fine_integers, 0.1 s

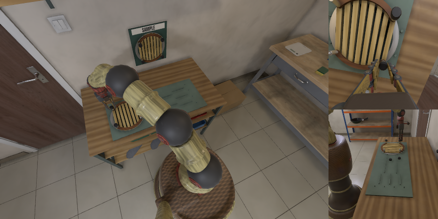R 691 310 78, 1 0 -100, -22 98 0, 27. Camera 42 168 938, 46 -21 -86, -41 -91 1
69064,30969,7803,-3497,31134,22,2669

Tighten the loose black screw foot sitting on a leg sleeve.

69011,30931,7739,-2818,31215,3,2079
